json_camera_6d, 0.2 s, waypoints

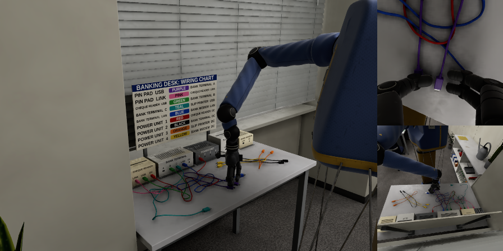R 223 287 1488, 6 96 27, 37 -27 89, 27, tips 0 -26 158, 15 23 160, -15 23 160. Camera 721, -2 -96 -29
{"arm": {"position": [0.223, 0.287, 1.488], "rotation": [-0.927, -0.043, 0.373, 0.370, -0.273, 0.888], "gripper": 0.027, "thumb": [0.000, -0.026, 0.158], "index": [0.015, 0.023, 0.160], "middle": [-0.015, 0.023, 0.160]}}

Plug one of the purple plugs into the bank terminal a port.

{"arm": {"position": [0.224, 0.289, 1.488], "rotation": [-0.924, -0.045, 0.381, 0.379, -0.262, 0.888], "gripper": 0.029, "thumb": [0.000, -0.027, 0.159], "index": [0.015, 0.023, 0.160], "middle": [-0.015, 0.023, 0.160]}}
